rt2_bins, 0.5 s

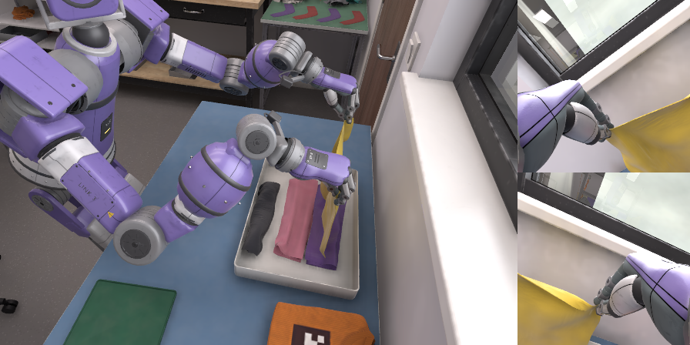R 651 -111 272, 37 19 -91, 93 -9 36, 0, tips 12 41 125, 22 50 126, 4 51 127, -13 47 122. L 654 133 290, 37 -1 -93, -93 1 -37, 0, tips 15 -46 123, 23 -53 126, 5 -44 123, -13 -47 122. Base. Camera 582 -604 762, -14 71 -69, 97 23 3

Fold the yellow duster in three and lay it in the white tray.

0 116 127 115 127 133 128 255 128 128 128 128 128 128 128 128 128 128 128 128 116 127 115 129 132 128 255 128 128 128 128 128 128 128 128 128 128 128 128 128 128 128
